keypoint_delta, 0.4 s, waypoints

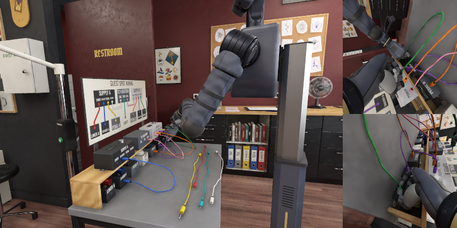R -51 413 1297, -59 78 20, -27 4 -96, 1, tips 17 35 107, 19 57 109, 7 45 63, -10 43 56, -22 42 51. L -15 273 1143, -74 67 7, -26 -19 -95, 1, tips 16 -35 107, 18 -57 108, 7 -45 62, -10 -43 56, -22 -42 51. Base. Camera 435, 0 16 99, 100 3 0

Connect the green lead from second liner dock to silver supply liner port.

R491501492505494521507499530t504525483i505477482m500500500r500500500l500500500 L499501501501500504499499495t500493496i502508496m500501501r500500500l500500500 B500500500
